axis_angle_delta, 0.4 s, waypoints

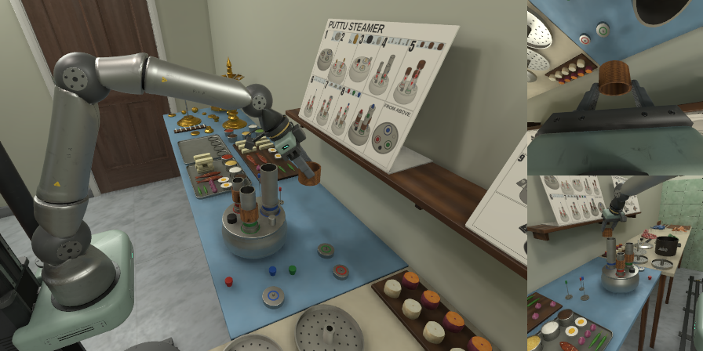R 659 -71 1129, 53 -22 -82, 40 92 1, 58. Base. Camera 320 -647 1510, 30 80 -52, 93 -37 -4

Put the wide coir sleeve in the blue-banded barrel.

position: -6.3 5.9 4.1; rotation: -0.03 0.04 -1.00 12.3; gripper: 5.4
base: 0.0 0.0 0.0
